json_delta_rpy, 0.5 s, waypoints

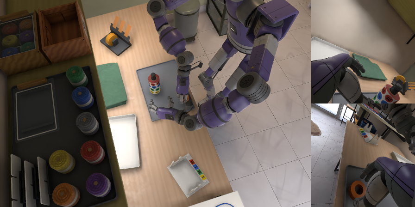R 406 110 37, 0 0 -100, 65 76 0, 51, tips 15 14 124, 24 80 126, 6 80 125, -10 40 66. L 560 129 166, -24 -87 -42, -96 26 0, 70, tips 15 -4 124, 24 -89 126, 6 -89 126, -10 -40 66. Base. Camera 801 662 1265, -17 -43 -89, -87 50 -7

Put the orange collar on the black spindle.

{"right": {"position": {"x": -0.3, "y": 0.5, "z": -16.6}, "rotation": {"roll": 0.1, "pitch": -0.4, "yaw": 0.0}, "grip": 0.31, "thumb": {"thumb_x": 0.1, "thumb_y": 3.3, "thumb_z": 0.0}, "index": {"index_x": 0.0, "index_y": -8.1, "index_z": 0.0}, "middle": {"middle_x": 0.5, "middle_y": -5.3, "middle_z": 0.0}, "ring": {"ring_x": 0.5, "ring_y": 0.0, "ring_z": -0.2}}, "left": {"position": {"x": 0.0, "y": 0.2, "z": -0.2}, "grip": 0.72, "index": {"index_x": -0.1, "index_y": 0.7, "index_z": -0.1}, "middle": {"middle_x": 0.0, "middle_y": -0.1, "middle_z": 0.0}, "ring": {"ring_x": 0.0, "ring_y": -0.4, "ring_z": -0.5}}}
